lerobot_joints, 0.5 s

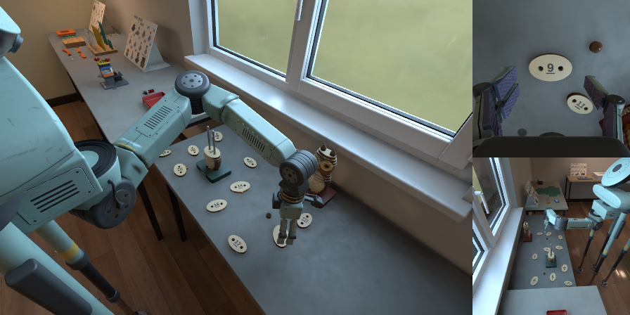R joints -19 106 99 114 78 76 -41, 587 -272 65, 0 0 -100, 78 62 0, 93. Torso joints 607. Base. Camera 186 -438 697, 55 51 -66, 68 -73 1
{"j1.pos": -18.9, "j2.pos": 106.4, "j3.pos": 98.7, "j4.pos": 113.8, "j5.pos": 78.2, "j6.pos": 75.9, "j7.pos": -40.8, "grip.pos": 77, "t1.pos": 607.2, "forward.pos": 0.0, "left.pos": 0.0, "turn_left.pos": 0.0}

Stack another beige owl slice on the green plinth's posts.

{"j1.pos": -18.6, "j2.pos": 104.7, "j3.pos": 100.9, "j4.pos": 114.2, "j5.pos": 80.6, "j6.pos": 74.1, "j7.pos": -41.5, "grip.pos": 77, "t1.pos": 607.1, "forward.pos": 0.0, "left.pos": 0.2, "turn_left.pos": 0.0}
